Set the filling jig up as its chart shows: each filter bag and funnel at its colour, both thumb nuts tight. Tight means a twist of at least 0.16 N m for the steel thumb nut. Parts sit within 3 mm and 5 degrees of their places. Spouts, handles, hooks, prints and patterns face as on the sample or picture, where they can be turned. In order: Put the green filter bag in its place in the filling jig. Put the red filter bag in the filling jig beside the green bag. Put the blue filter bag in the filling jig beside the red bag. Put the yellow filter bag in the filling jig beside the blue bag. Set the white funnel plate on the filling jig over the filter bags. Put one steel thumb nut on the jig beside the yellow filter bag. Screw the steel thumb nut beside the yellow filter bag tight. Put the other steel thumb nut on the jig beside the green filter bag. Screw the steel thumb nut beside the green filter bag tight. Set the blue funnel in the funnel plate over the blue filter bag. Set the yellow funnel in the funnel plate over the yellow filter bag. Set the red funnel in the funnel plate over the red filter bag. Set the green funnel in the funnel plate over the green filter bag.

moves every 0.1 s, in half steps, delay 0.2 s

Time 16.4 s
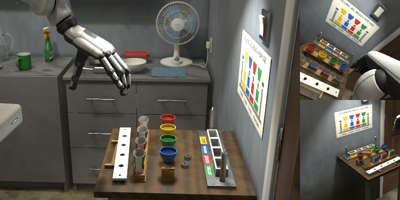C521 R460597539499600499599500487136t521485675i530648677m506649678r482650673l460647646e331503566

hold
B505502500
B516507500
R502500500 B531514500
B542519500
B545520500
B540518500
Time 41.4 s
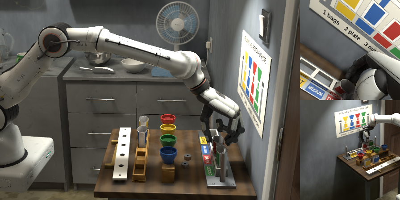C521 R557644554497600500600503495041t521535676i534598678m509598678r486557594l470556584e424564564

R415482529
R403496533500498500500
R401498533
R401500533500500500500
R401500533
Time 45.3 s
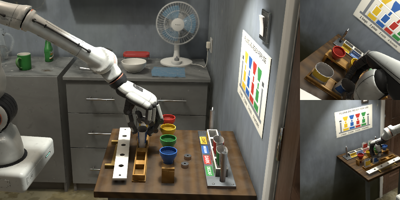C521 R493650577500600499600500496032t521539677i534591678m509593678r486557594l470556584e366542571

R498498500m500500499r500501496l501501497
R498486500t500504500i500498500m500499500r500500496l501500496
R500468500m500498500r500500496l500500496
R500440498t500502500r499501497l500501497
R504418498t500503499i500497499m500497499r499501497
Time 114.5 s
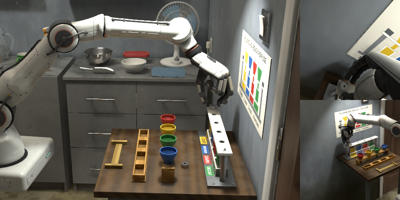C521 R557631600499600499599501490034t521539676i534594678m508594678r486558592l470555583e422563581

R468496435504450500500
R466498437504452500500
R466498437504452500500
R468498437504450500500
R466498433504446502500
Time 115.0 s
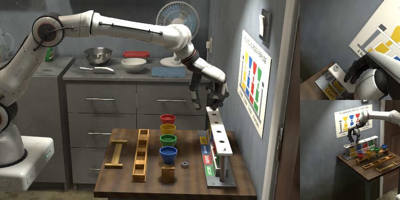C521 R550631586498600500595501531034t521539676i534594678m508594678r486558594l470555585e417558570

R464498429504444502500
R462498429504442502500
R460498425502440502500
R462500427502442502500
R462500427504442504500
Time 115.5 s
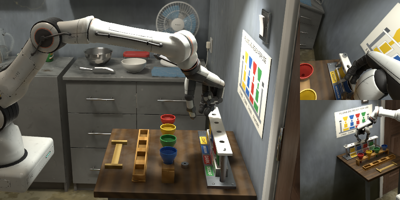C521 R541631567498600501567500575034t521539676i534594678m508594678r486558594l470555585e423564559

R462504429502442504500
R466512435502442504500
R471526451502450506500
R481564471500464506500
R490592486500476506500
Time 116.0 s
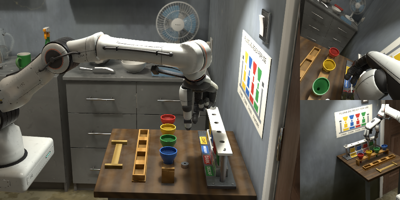C521 R532632549498600502519498598034t521539676i534594678m508594678r486558594l470555585e435581547

R494604496
R496592498498498502500
R496564500
R496534500
R498512500500500500500
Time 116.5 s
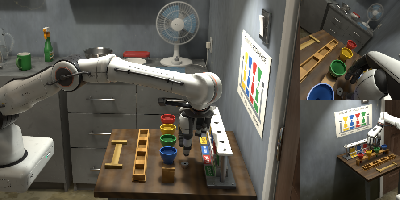C521 R530657546495600501504499600034t521539676i534594678m508594678r486558594l470555585e439587546

hold
hold
R498506500
R498514500
R498526500
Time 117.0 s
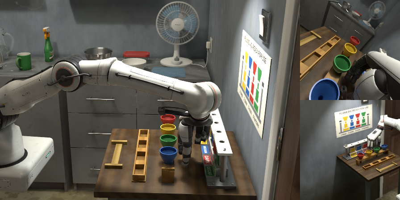C521 R530660546495600501504499600034t521539676i534594678m508594678r486558594l470555585e439587546

R498530500
R498526500
R498518500
R498508500
R498502500
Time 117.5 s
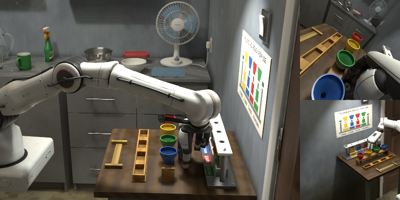C521 R529666546495600501504499600034t521539676i534594678m508594678r486558594l470555585e440588546

hold
hold
Rt500504500i500496500m500496500
hold
Rt500504500i500496500m501496500
Rt500505500i500496500m501496500
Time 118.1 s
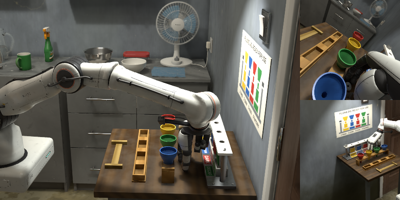C521 R529667546495600501504499600029t521541677i534590678m508590678r486558594l470555585e440588546

Rt500505500i500496500m500496500
Rt500505500i500496500m500496500
Rt500506499i500496500m500495500
Rt500506499i500496500
Rt500501499i500495500m500499500
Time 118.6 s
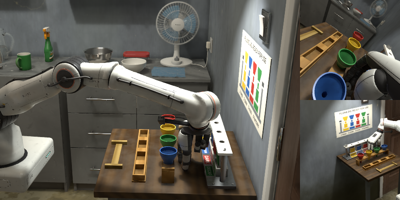C521 R529667546495600501504499600019t521545677i534585678m509584678r486558594l470555585e440588546

Rt500503499i499499499m500499499
Rt501509498i499498499m499496499r500500497l500500498
Rt501515496i499496498m499494498r500500496l501500496
R498492502t501517495i499494498m499494497r500500496l501501496
R498478502t501515496i499493498m500493497r500500496l501501496
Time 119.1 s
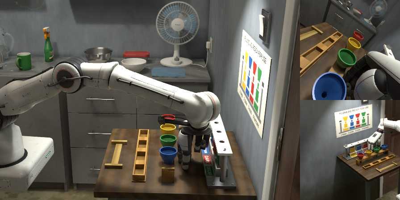C521 R529667546495600501504499600016t522547676i534584678m508583678r486558591l470556582e440588546

R498466500r500500496l501501496
R498462500r499500496
R498472500r499501496l500501497
R498484500r500501496l500501497
hold
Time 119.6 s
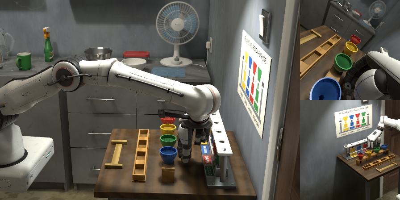C521 R530660546495600501504499600015t522547676i534583678m509583678r486558585l470557577e439587546

Rr500501496l500501497
hold
hold
Rr499502499l500501499
R498500500
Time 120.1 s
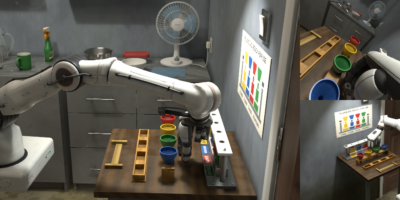C521 R529659546495600501504499600015t522547676i534583678m509583678r486559580l469559573e439587546

hold
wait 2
R498484502
R498468502
R498440500
R498418500
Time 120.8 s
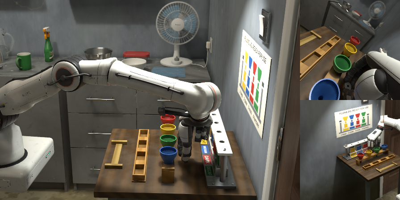C521 R530658547495600501504499600015t522547676i534583678m509583678r486560580l469560572e439586546

R498400500500506500500
R500400498500514500500
R510416488500524500500
R523446473500536500500
R539474459500546500500
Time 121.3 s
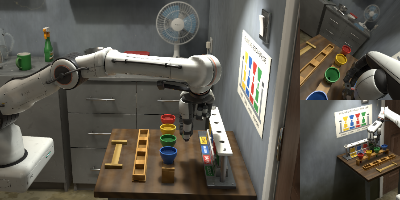C521 R531632545496600502514499599015t522547676i534583678m509583678r485560580l469560572e438585546

R549490451502554500500
R554500444500556500500
R556502444500558498500
R558500446500556496500
R558498442498558496500t500513496r500501499
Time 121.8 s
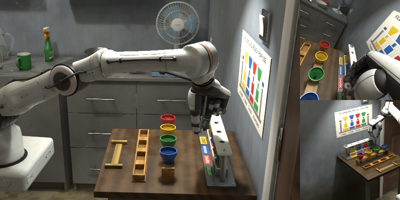C521 R543629533495600504558500581015t522547676i534583678m509583678r485560580l469560572e439590540

R554502446498556496500
R551504452498552496500
R533514469498532496500
R518522483
R508514496
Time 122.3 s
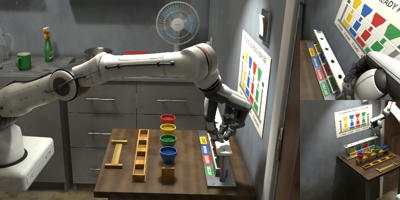C521 R555630521497600505587500548015t521547676i534583678m509583678r486561579l469560572e439592539

R502504498
hold
hold
R498502500
R498504500
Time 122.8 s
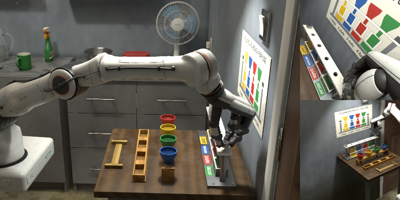C521 R557633520499600504588499547015t521547676i534583678m509583678r486561579l469560572e438591539

R498506500
R498508500
R498508502
R498506500
R498502500
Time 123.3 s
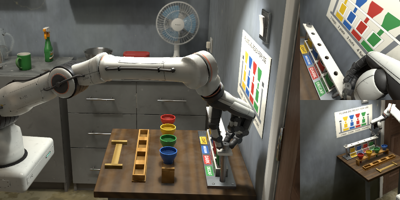C521 R557635520499600504588499547015t521547676i534583678m509583678r486561579l469560572e438590539

R496500500
hold
hold
R498498500500510500500
R496498500500522500500
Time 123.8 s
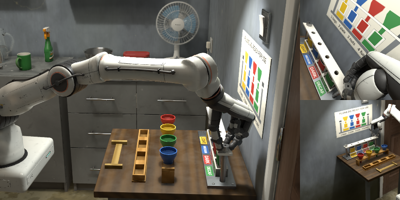C521 R557636520499600504588499547015t521547676i534583678m509583678r486561579l469560572e437589539

R496498502500528500500
R496498502500532498500
R496498502498534498500
R498498502498534500500
R498498502500530500500
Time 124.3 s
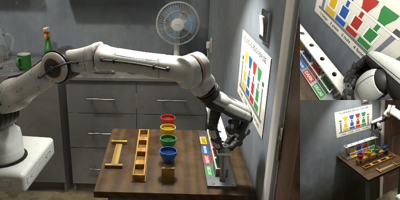C521 R557636520500600505597498522015t520547676i534583678m509584678r486561579l469560572e430575545

R498498502500524500500
R498498502498514500500
hold
Rt503513497i498493498
hold
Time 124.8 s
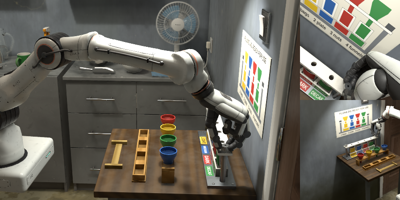C521 R557636520501600504600499505015t520547676i534583678m509584678r486561579l469560572e426570548

Rt502493500i500503500m501503500
Rt505493500i500503500
Rt507493500i500507502m501503500
Rt502491501i499507502m501503500
Rt497491500i500507502m501503500
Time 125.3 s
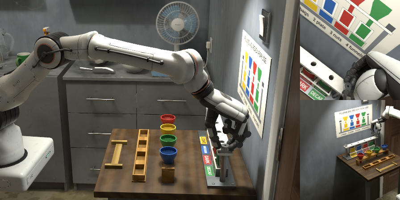C521 R557636520501600504600499505025t525541676i534587678m510586678r486561579l469560572e426570548

Rt495492500i501507502m500503500
Ri501507501m500503499
Ri499508501m499504499
Ri499508501m499504499
Ri499508501m499505500
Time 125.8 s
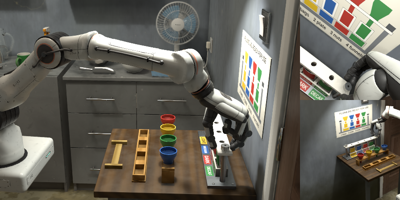C521 R557636520501600504600499505042t522531677i534597681m510590677r486561579l469560572e426570548

Ri498508501m498505501
Ri498508500m498506501
Ri498508500m498506501
Ri498518499m498505500
R500492500498500508500i498518499
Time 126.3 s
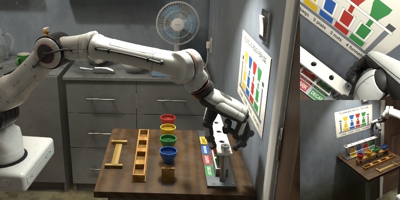C521 R557636520501600504600499505053t522531677i531611682m508599678r486561579l469560572e426570548

R502488500496500516500i499518498m499501500
R504488502494498516500i500516497
R502488502496498514500i500513497
R502488502496500514500i500509498
R502490500496500514500
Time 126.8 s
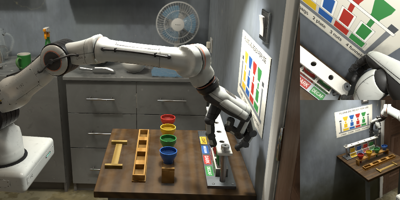C521 R557634520491600501599509505069t521530677i530638680m506603678r486561579l469560572e434579547

R494492504496500512500i500503499
R476488509496500510500i500504499
R460482511498500508500
R454484511
R452492511
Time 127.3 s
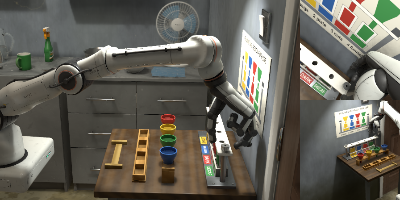C521 R553630521480598499598520504074t521531677i530648677m506603678r486561579l469560572e438584548

R454494511
R464504505
R480516497
R489516480
R493504462
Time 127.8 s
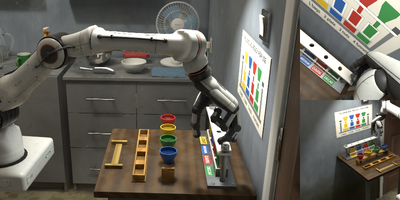C521 R544631523480598499598520504074t521530677i530648677m506603678r486561579l469560572e427569551

R489498456m500501501
R485498464
R477498473
R469498481i499495502
R468498495i500492503
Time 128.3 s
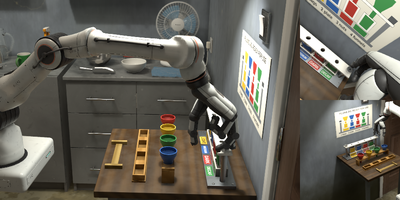C521 R541632514480598499598521505076t521531677i530652676m506603678r486561579l469560572e426569547

R472498509i501489504
R481500521i502489503
R489498530500498502500i504495502
R499498536i506505499
R509498538i506508498
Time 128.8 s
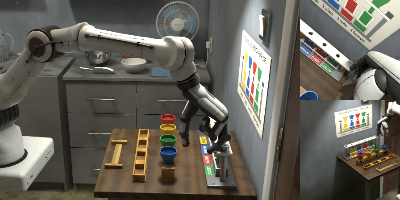C521 R535632514480598499598520504069t521530677i528639680m506603678r486561579l469560572e420564549

R517498536i504516495
R523496527i500517494
R524498509i495514495
R522498491i495506497
R515498478i498501500
